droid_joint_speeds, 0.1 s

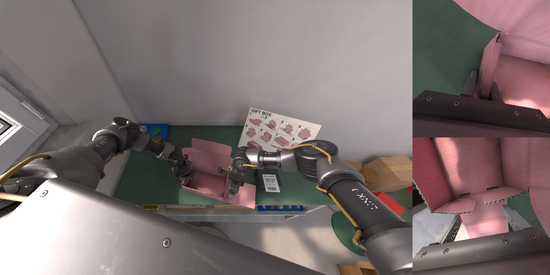R joints 68 0 -120 78 -56 -16 78, 421 -40 848, 0 0 -100, 100 2 0, 92. L joints 59 30 -118 90 -35 -38 142, 428 230 800, 23 0 -97, 1 -100 1, 22. Torso joints 935. Base. Camera 118 22 1626, 60 18 -78, 29 -96 0

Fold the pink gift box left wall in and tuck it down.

[0.00, -0.01, 0.00, -0.02, 0.00, 0.01, -0.01, 0.16, 0.00, 0.00, 0.00, 0.00, 0.00, 0.00, 0.00, 0.80, 0.000, 0.000, 0.000, 0.00]
